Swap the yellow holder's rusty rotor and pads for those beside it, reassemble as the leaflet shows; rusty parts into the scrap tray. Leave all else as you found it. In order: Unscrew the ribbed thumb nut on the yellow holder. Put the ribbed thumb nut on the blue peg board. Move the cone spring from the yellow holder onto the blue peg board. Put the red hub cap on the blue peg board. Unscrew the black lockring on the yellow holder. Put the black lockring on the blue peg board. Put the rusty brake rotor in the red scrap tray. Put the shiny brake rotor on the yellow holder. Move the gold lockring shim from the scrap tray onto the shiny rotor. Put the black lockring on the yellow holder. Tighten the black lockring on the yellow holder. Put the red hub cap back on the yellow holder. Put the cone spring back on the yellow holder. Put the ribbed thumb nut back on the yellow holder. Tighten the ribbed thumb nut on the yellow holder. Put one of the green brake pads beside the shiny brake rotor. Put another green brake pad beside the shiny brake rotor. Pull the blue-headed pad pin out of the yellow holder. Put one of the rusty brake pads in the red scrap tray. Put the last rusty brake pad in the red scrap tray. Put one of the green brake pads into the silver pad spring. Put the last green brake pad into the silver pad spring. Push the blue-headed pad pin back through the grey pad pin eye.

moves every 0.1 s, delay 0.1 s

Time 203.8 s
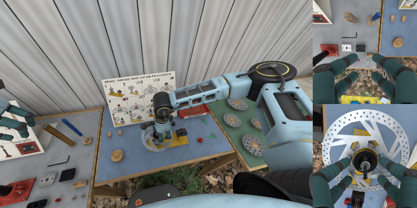C549 R508627314500600500464500593044t518470631i519531631m481530631r481470631e581548312 L400574291500600500598500520023t519520631i519480631m481480631r481520631e376540221

Rt500503499i500495499m500495499r500504499
Rt500510497i500482495m500485495r500515495
Rt500521491i500467484m500472486r500528486
R501500498500504500500t500527488i500459478m500465480r500535480
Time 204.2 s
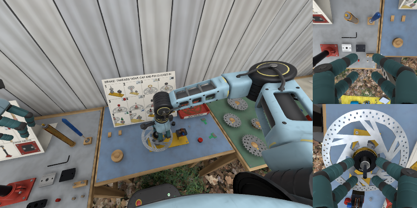C549 R508627314500600500464500593033t518476630i519525631m481517629r481483629e581548312 L400574291500600500598500520023t519520631i519480631m481480631r481520631e376540221

R502500495500524500500m500475484r500525485
R502499491500547500500t500529488i500458477m500480488r500520489
R501499488500565500500
R499499487500573500500
